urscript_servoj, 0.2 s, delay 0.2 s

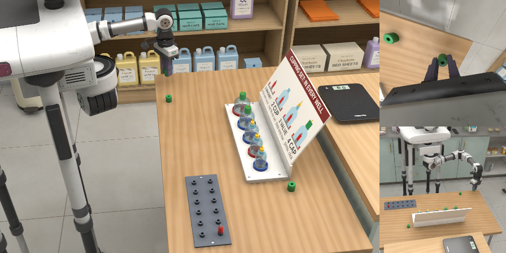R joints -103 92 83 111 85 96 154, 551 339 56, 1 0 -100, -30 95 0, 22. Torso joints 540. Base. Camera 163 -1193 991, 24 76 -61, 95 -31 -2
servoj([-1.8026, 1.6078, 1.4410, 1.9458, 1.4877, 1.6720, 2.6895])
rq_move(203)
set_torso([0.540])
set_base([0.000, 0.000, 0.0000])

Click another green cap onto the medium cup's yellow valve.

servoj([-1.6729, 1.6898, 1.3408, 2.0322, 1.3618, 1.7154, 2.5087])
rq_move(254)
